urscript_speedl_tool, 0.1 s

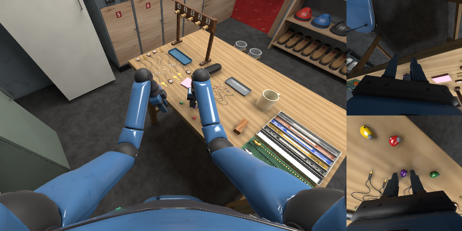R 122 672 529, 1 100 10, -99 0 14, 33. L -46 638 487, 35 94 2, 0 -2 100, 35. Camera 686, 0 83 56, 100 0 0

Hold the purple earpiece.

speedl(in_tool([0.000, 0.000, 0.000, 0.00, 0.00, 0.00]), a=5) # right
rq_move(255) # right
speedl(in_tool([0.000, 0.000, 0.000, 0.00, 0.00, 0.00]), a=5) # left
rq_move(160) # left
